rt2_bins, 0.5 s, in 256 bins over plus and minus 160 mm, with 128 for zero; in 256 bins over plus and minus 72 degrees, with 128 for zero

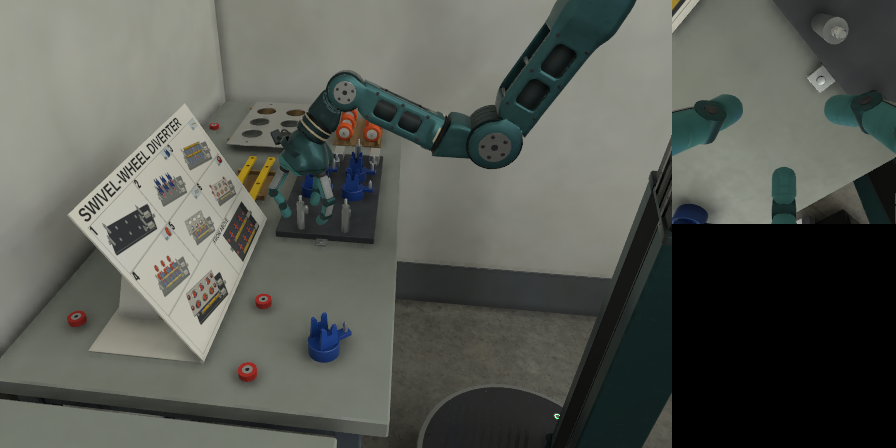R 526 124 105, 1 0 -100, -83 -56 -1, 62, tips 0 -40 152, 34 19 152, -34 20 152. Base. Camera 152 900 632, 31 -78 -55, -93 -38 1

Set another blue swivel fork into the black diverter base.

0 83 210 124 128 129 151 148 128 128 128 128 128 128 128 128 128 128 128 128
